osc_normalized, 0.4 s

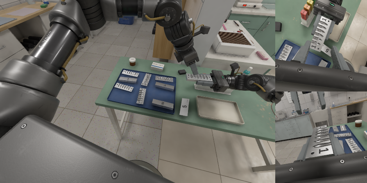R 615 -101 163, -26 97 0, 97 26 0, 40. L 591 -50 237, 20 -52 -83, -91 -41 4, 52. Camera 121 29 565, 58 24 -78, 38 -93 0

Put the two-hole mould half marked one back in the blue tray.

[0.000, 0.000, 0.000, 0.000, 0.000, 0.000, 1.00, 0.072, -0.070, -0.091, 0.035, -0.037, -0.208, 0.06]
